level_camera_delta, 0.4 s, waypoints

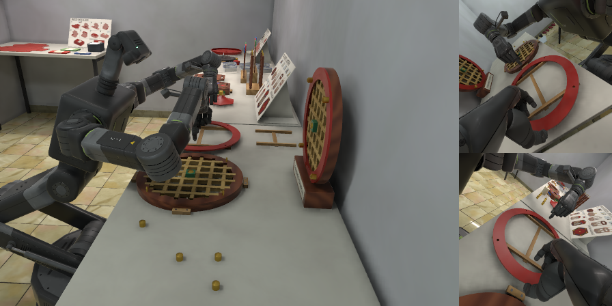R -106 467 1167, 0 100 0, 4 0 100, 33, tips 15 13 125, 15 79 126, 6 44 74, -10 40 66, -21 39 59. L -92 468 1468, 0 100 0, 4 0 100, 33, tips 15 -14 125, 15 -80 125, 6 -43 74, -10 -40 66, -22 -39 59. Base. Camera 547, 1 42 91, 100 -4 0

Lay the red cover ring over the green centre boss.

R497525500500501500501t500500500i500500500m500500499r500501499l499501499 L496525500500500500499t500500500i500500500m500500500r500500500l501500499 B500500500
